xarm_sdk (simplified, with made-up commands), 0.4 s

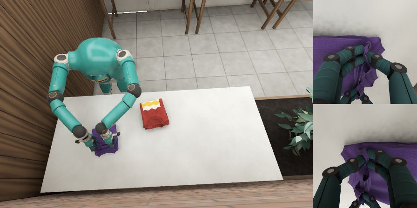R 684 -1 844, 17 3 -98, -97 -17 -18, 0, tips 0 -8 143, 12 8 145, -12 8 145. L 672 124 847, 18 2 -98, 97 18 18, 0, tips 0 7 143, 12 -8 145, -12 -7 145. Base. Camera 915 465 1963, -43 -2 -90, 4 100 -4
right.set_servo_cartesian([683.5, -1.0, 844.1, -169.8, 0.1, -79.8])
right.set_gripper_position(0)
right.move_thumb(0.0, -7.6, 143.1)
right.move_index(11.5, 7.5, 144.7)
right.move_middle(-11.5, 8.4, 145.4)
left.set_servo_cartesian([672.4, 123.9, 846.6, 169.4, 0.8, 100.4])
left.set_gripper_position(0)
left.move_thumb(0.0, 7.2, 143.2)
left.move_index(11.5, -7.7, 145.3)
left.move_middle(-11.5, -6.9, 145.0)
base.move(0.0, 0.0, 0.0)

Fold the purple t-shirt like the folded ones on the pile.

right.set_servo_cartesian([684.5, -0.3, 843.2, -169.4, -0.2, -79.8])
right.move_thumb(0.0, -8.2, 143.2)
right.move_index(11.5, 8.5, 145.3)
right.move_middle(-11.5, 8.3, 145.0)
left.set_servo_cartesian([672.6, 123.7, 845.6, 168.4, 0.9, 100.3])
left.set_gripper_position(27)
left.move_thumb(0.0, 12.7, 144.4)
left.move_index(11.5, -11.7, 145.8)
left.move_middle(-11.5, -12.0, 145.6)
base.move(0.3, -0.1, 0.0)
